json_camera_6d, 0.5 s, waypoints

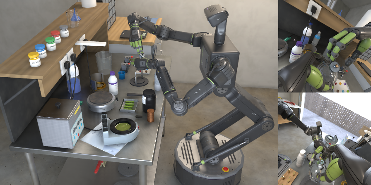R 12 -274 2007, 24 90 37, -12 41 -91, 62, tips 15 8 125, 23 85 125, 6 85 125, -10 40 66, -21 39 60. L 7 -205 2030, -1 -12 99, 100 -3 1, 72, tips 15 0 124, 25 -86 126, 5 -88 126, -11 -43 56, -22 -41 51. Base. Camera 1873, -2 -85 -52
{"right": {"position": [0.012, -0.274, 2.007], "rotation": [0.963, -0.175, -0.204, -0.118, 0.405, -0.907], "gripper": 0.062, "thumb": [0.015, 0.008, 0.125], "index": [0.023, 0.085, 0.125], "middle": [0.006, 0.085, 0.125], "ring": [-0.010, 0.040, 0.066], "little": [-0.021, 0.039, 0.060]}, "left": {"position": [0.007, -0.205, 2.030], "rotation": [-0.029, -0.992, -0.119, 1.000, -0.030, 0.005], "gripper": 0.072, "thumb": [0.015, 0.000, 0.124], "index": [0.025, -0.086, 0.126], "middle": [0.005, -0.088, 0.126], "ring": [-0.011, -0.043, 0.056], "little": [-0.022, -0.041, 0.051]}, "base": [0.000, 0.000, 0.000]}

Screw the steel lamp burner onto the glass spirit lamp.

{"right": {"position": [0.014, -0.277, 2.008], "rotation": [0.972, -0.193, 0.137, 0.213, 0.460, -0.862], "gripper": 0.062, "thumb": [0.015, 0.008, 0.125], "index": [0.024, 0.085, 0.125], "middle": [0.006, 0.085, 0.125], "ring": [-0.010, 0.040, 0.066], "little": [-0.021, 0.039, 0.060]}, "left": {"position": [0.007, -0.205, 2.030], "rotation": [-0.029, -0.992, -0.120, 1.000, -0.030, 0.005], "gripper": 0.057, "thumb": [0.019, -0.042, 0.119], "index": [0.022, -0.066, 0.124], "middle": [0.005, -0.067, 0.122], "ring": [-0.011, -0.043, 0.056], "little": [-0.022, -0.042, 0.051]}, "base": [0.000, 0.000, 0.000]}
